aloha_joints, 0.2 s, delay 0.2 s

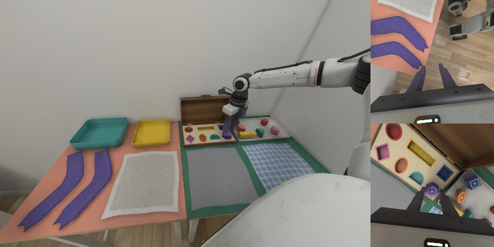R joints -44 113 24 93 106 -68 9, 431 -478 833, 1 0 -100, 8 -100 0, 47. L joints 95 65 -82 115 98 -101 -39, 400 300 934, 0 0 -100, -100 0 0, 44. Torso joints 293. Base. Head -31 39. Camera 143 -44 1273, 66 -40 -64, -51 -86 0
[1.664, 1.136, -1.430, 1.999, 1.704, -1.760, -0.687, 0.34, -0.761, 1.975, 0.419, 1.629, 1.856, -1.181, 0.151, 0.37, 0.293, 0.000, 0.000, 0.000, -0.539, 0.689]

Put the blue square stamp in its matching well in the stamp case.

[1.664, 1.136, -1.430, 1.999, 1.704, -1.760, -0.687, 0.34, -0.745, 1.938, 0.419, 1.471, 1.892, -1.255, -0.035, 0.37, 0.293, 0.000, 0.000, 0.000, -0.539, 0.689]
